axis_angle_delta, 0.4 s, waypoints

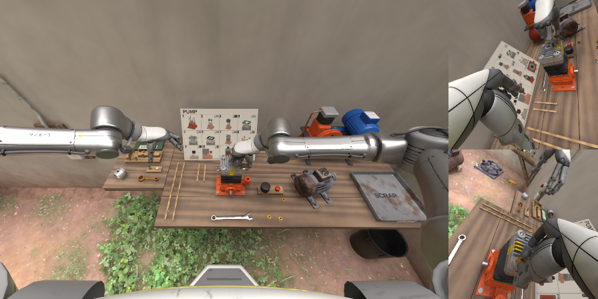R 531 -68 220, 0 -2 -100, 26 96 -2, 1, tips 18 39 122, 18 64 124, 7 47 72, -11 44 64. L 548 235 280, 0 0 -100, -62 79 0, 104, tips 9 10 133, 25 -111 135, 7 -113 136, -11 -113 132. Base. Head 0 49. Camera 134 1 781, 66 0 -75, 0 -100 0

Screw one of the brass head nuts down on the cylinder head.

right position: -0.3 0.0 -0.1; rotation: 0.02 -0.02 -1.00 49.9; gripper: 0.0; thumb: 0.1 1.3 -0.5; index: 0.2 -1.5 -0.7; middle: 0.0 0.1 -0.4; ring: 0.0 0.2 -0.4
left position: 0.0 0.0 0.0; gripper: 10.3; thumb: 0.0 -0.1 0.0; index: 0.0 -0.1 0.0; middle: 0.0 0.0 0.0; ring: 0.0 0.0 0.0
base: 0.0 0.0 0.0
